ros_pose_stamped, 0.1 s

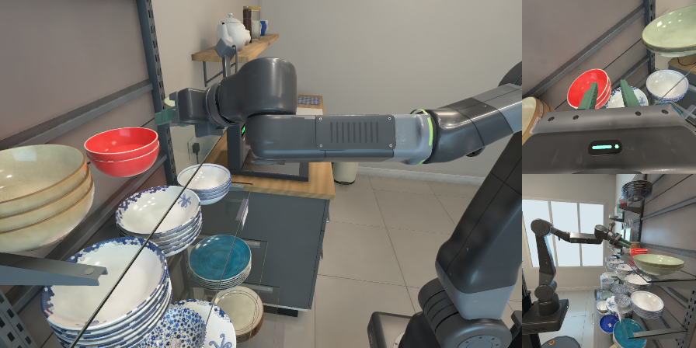R 644 -76 337, 84 -39 -38, -51 -80 -31, 42. Camera 409 408 519, 12 -86 -50, -99 -15 2
pose: {position: {x: 0.6445, y: -0.0755, z: 0.3365}, orientation: {x: 0.768, y: -0.313, z: 0.558, w: 0.028}}
gripper: {position: 0.0416}

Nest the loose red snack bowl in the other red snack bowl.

pose: {position: {x: 0.6049, y: -0.0680, z: 0.3414}, orientation: {x: 0.768, y: -0.314, z: 0.557, w: 0.028}}
gripper: {position: 0.0446}
